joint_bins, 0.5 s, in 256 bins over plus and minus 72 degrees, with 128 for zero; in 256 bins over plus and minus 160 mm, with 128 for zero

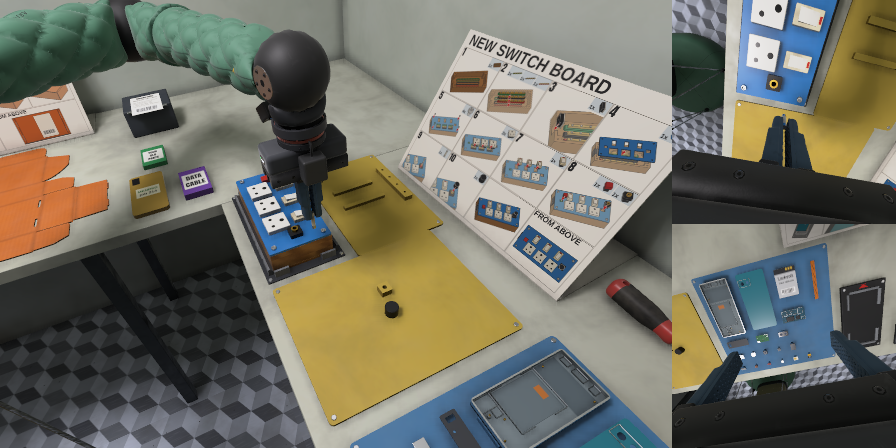R joints 93 60 -83 114 -85 98 -126, 702 -314 234, 0 0 -100, 0 -100 0, 110. L joints 79 54 -81 129 -96 94 -16, 596 186 117, 1 0 -100, 100 -1 1, 5. Torso joints 613. Base. Camera 459 -242 489, 28 69 -67, 90 -42 -6

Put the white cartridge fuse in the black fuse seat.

128 128 128 128 128 128 128 255 125 135 128 132 125 126 125 0 128 128 128 128
